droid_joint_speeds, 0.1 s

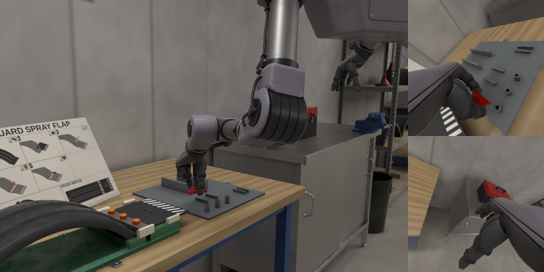R joints 8 51 127 -137 87 -152, 428 -295 360, 0 0 -100, 100 0 0, 96, tips 15 -12 123, 26 105 124, 5 106 125, -16 106 122, -40 102 103. L joints -28 13 111 9 -46 11, 325 323 72, 0 -7 -100, -100 -6 0, 37, tips 14 -14 124, 21 -59 127, 5 -74 125, -12 -42 58, -28 -39 53. Torso joints 677. Base. Camera -687 660 409, 93 -33 -17, -33 -94 0

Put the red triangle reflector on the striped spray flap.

[-0.03, 0.00, 0.02, -0.01, 0.00, 0.02, 0.00, 0.000, 0.000, 0.000, 0.000, 0.000, 0.000, 0.000, 0.000, 0.000, 0.000, 0.000, 0.000, 0.000, 0.000, 0.000, -0.03, 0.03, 0.01, 0.01, 0.01, 0.02, 0.77, 0.000, 0.000, 0.000, 0.000, 0.000, 0.000, 0.000, 0.000, 0.000, 0.000, 0.000, 0.000, 0.000, 0.000, 0.000, 0.000, -0.076, 0.272, -0.01]
